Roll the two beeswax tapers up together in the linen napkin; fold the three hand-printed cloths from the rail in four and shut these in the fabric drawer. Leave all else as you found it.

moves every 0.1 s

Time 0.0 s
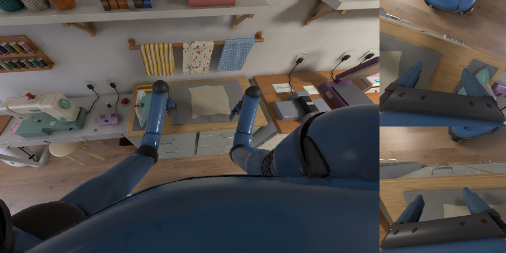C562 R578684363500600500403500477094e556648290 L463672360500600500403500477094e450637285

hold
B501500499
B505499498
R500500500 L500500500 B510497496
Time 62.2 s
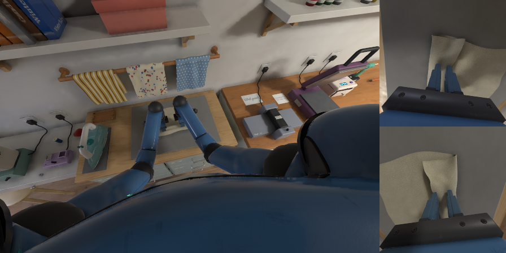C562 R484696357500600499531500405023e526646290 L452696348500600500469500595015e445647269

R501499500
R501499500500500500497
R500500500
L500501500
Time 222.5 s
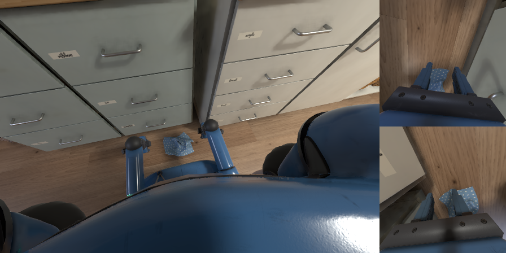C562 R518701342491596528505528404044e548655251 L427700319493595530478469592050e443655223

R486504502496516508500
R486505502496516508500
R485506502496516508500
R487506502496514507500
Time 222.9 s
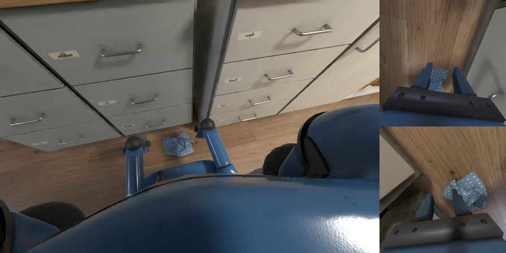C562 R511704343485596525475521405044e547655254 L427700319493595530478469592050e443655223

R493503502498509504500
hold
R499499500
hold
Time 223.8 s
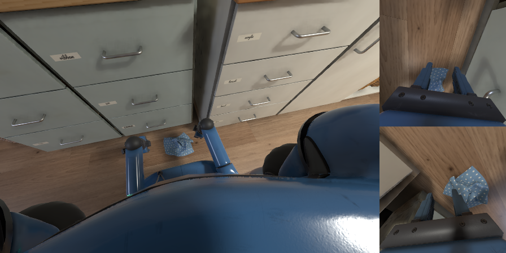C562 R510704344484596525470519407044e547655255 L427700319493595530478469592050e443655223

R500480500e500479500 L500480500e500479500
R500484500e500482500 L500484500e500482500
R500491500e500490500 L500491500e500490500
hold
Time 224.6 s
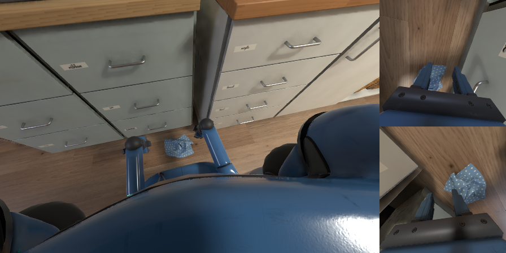C562 R509705344484596524469519407044e547655255 L427700319493595530478469592050e443655223

R493504504498508502500
R489507505497511502500
R488509506497513502500
R487511507496515502500
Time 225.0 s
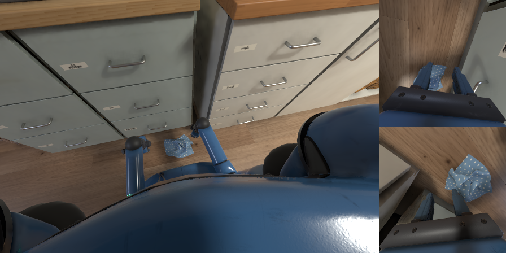C562 R505708346485596523455514412044e545655259 L427700319493595530478469592050e443655223

R486513508496517502500
R485515508496517502500
R486516507496516503500
R486516506496516503500
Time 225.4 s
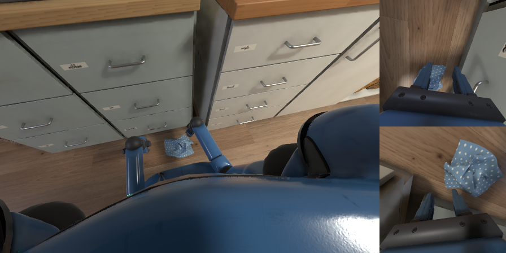C562 R498715350488597520431506428044e542654266 L427700319493595530478469592050e443655223

R487517506496517502500
R487518506496517502500
R487519505497516503500
R488521505498515502500
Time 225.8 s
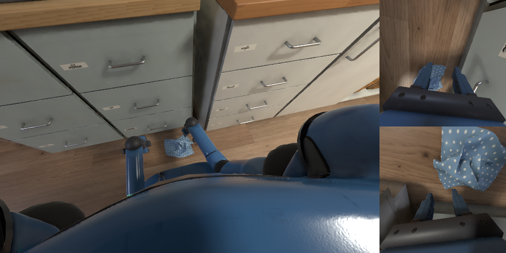C562 R492724352489598518415500448044e538653273 L427700319493595530478469592050e443655223

R489522505498514500500
R489523505498514500500
R490525505499513500500
R491524504499512499500
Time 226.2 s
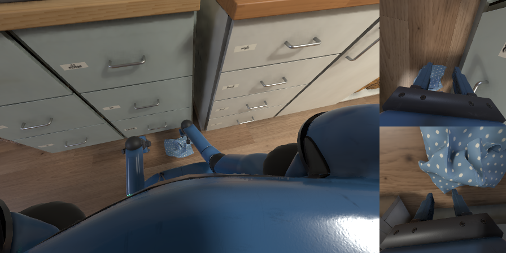C562 R488734354493598517406499465044e532651280 L427700319493595530478469592050e443655223

R492522503499510500500
R495517502499508500500
R497511501499505500500
R498505501500502500500
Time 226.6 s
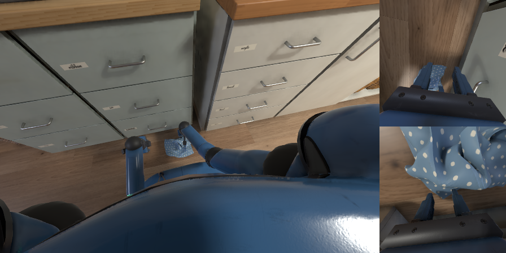C562 R486742355496599516403499477044e527648286 L427700319493595530478469592050e443655223

R499501500
hold
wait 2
R500501500
R500503500
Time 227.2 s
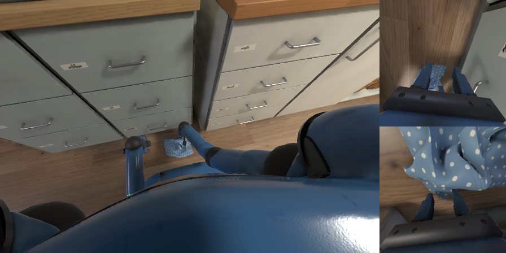C562 R485743355496599516403500477044e527648287 L427700319493595530478469592050e443655223

R500504500
R500504500
R499505500
R499505500
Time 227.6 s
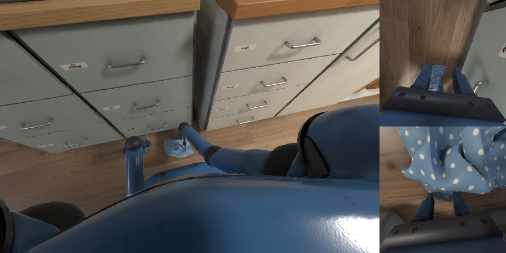C562 R485745355496599516403500477044e526647288 L427700319493595530478469592050e443655223

R499505500
R500505500
R500505500501501500500
R500504500
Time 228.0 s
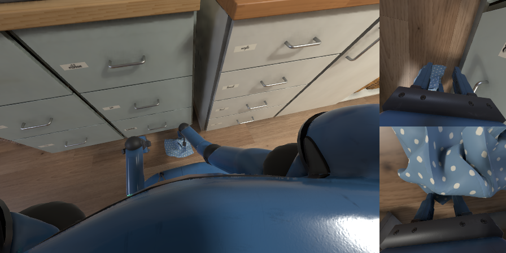C562 R485747355496599517403500477044e525646289 L427700319493595530478469592050e443655223

R500500500500500500500
hold
hold
hold
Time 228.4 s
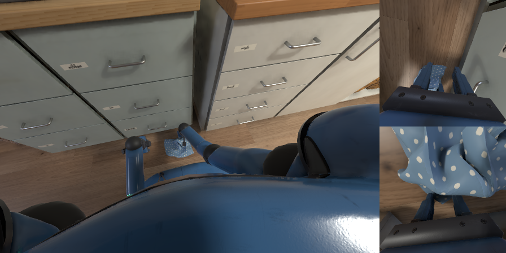C562 R485747356496598517403500477044e525646289 L427700319493595530478469592050e443655223

hold
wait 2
R500500499500500500493
hold
R500501500
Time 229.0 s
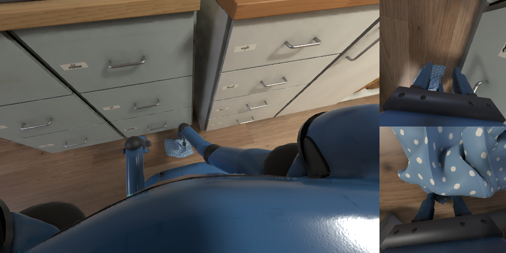C562 R485747355496598517403500478037e525646289 L427700319493595530478469592050e443655223

R500501500500500500493
hold
R501501500500500500493
hold
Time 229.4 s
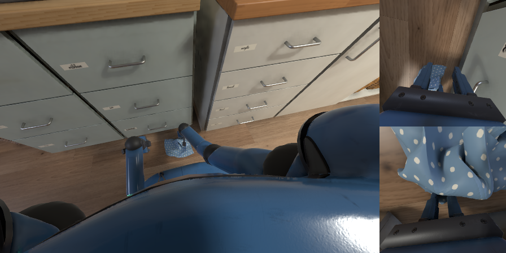C562 R485747356496598517403500477024e525646289 L427700319493595530478469592050e443655223

R500501499500500500493
hold
R500501499500500500493
hold
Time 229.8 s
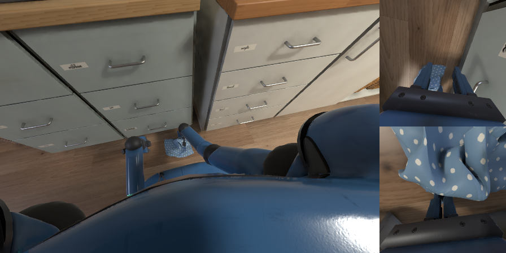C562 R485747355496598517403500477010e525646289 L427700319493595530478469592050e443655223

R501501500500500500497
hold
R500501499500500500497
hold
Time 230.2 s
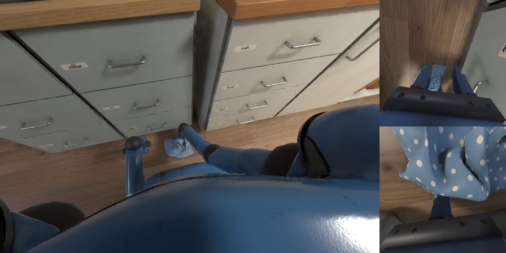C562 R485747355496598517403499477000e525646289 L427700319493595530478469592050e443655223

hold
hold
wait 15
R502498500500500499540
R504495500500500499540
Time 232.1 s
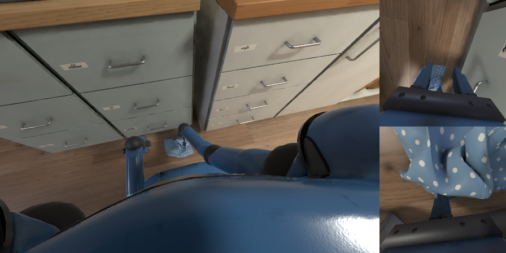C562 R485746355496598517403500477000e525646289 L427700319493595530478469592050e443655223

R506491501500500500540
R507489502500500500540
R505491501500500500537
R503494501
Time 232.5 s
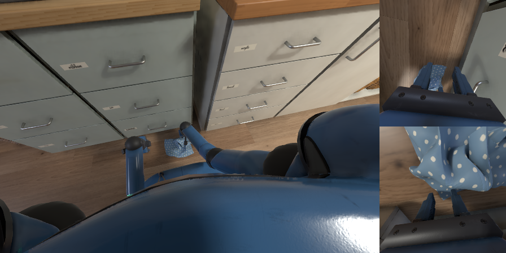C562 R488742356496598517403500477046e528648286 L427700319493595530478469592050e443655223

hold
hold
hold
R497500499497500499500
R495501497494500499500
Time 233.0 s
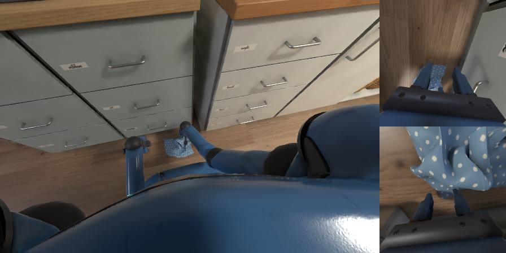C562 R488742356497599515403500478047e528648287 L427700319493595530478469592050e443655223

R493504496492500499500
R493507495491500498500
R495507496494500498500
R498507497497500499500
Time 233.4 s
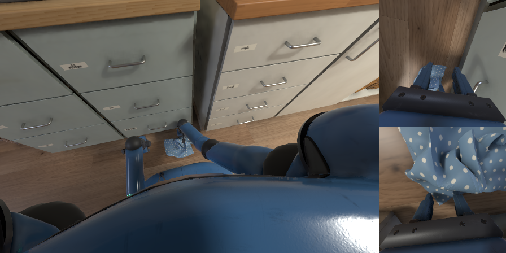C562 R485745354499600504403500478047e522643295 L427700319493595530478469592050e443655223

hold
R500501500
hold
hold
